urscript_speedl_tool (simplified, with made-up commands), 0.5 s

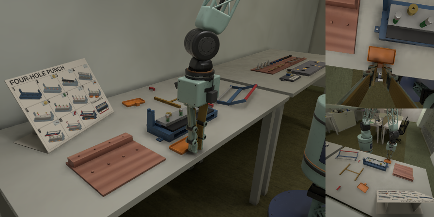R 112 456 767, 0 100 0, 70 0 72, 18. Base. Camera 486, 0 39 92, 100 0 0

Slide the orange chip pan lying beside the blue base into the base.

speedl(in_tool([0.011, 0.034, -0.049, 0.00, 0.00, 0.00]), a=5)
rq_move(236)
set_base([0.000, 0.000, 0.000])
